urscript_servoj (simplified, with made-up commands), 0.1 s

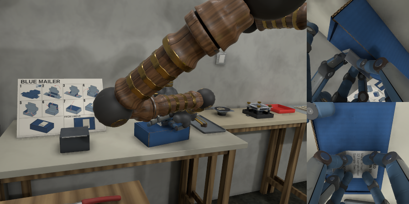R joints 8 95 -126 78 105 -56 109, 722 28 90, 0 0 -100, 70 -71 -1, 39, tips 0 -30 178, 28 -1 178, -1 28 178, -31 0 178. L joints 41 52 -112 117 -6 -85 85, 675 29 99, 80 0 -59, -59 0 -80, 0, tips 0 9 178, 116 0 177, 0 -6 177, -115 0 177. Torso joints 451. Base. Camera -192 643 457, 84 -49 -24, -50 -87 5
right: servoj([0.1380, 1.6602, -2.1985, 1.3566, 1.8303, -0.9814, 1.9051])
right: rq_move(205)
right: set_thumb([0.000, -0.030, 0.178])
right: set_index([0.028, -0.001, 0.178])
right: set_middle([-0.001, 0.028, 0.178])
right: set_ring([-0.031, 0.000, 0.178])
left: servoj([0.7098, 0.9120, -1.9548, 2.0358, -0.1102, -1.4791, 1.4896])
left: rq_move(255)
left: set_thumb([0.000, 0.009, 0.178])
left: set_index([0.116, 0.000, 0.177])
left: set_middle([0.000, -0.006, 0.177])
left: set_ring([-0.115, 0.000, 0.177])
set_torso([0.451])
set_base([0.000, 0.000, 0.0000])

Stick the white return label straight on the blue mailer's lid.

right: servoj([0.1356, 1.6493, -2.2033, 1.3486, 1.8272, -0.9767, 1.9027])
right: rq_move(191)
right: set_thumb([0.000, -0.032, 0.179])
right: set_index([0.035, 0.002, 0.181])
right: set_middle([0.004, 0.035, 0.181])
right: set_ring([-0.032, -0.001, 0.179])
left: servoj([0.7130, 0.9133, -1.9539, 2.0546, -0.1112, -1.4940, 1.4857])
left: rq_move(254)
left: set_thumb([0.000, 0.008, 0.177])
left: set_middle([0.000, -0.004, 0.176])
left: set_ring([-0.116, 0.000, 0.177])
set_base([0.000, 0.000, 0.0001])
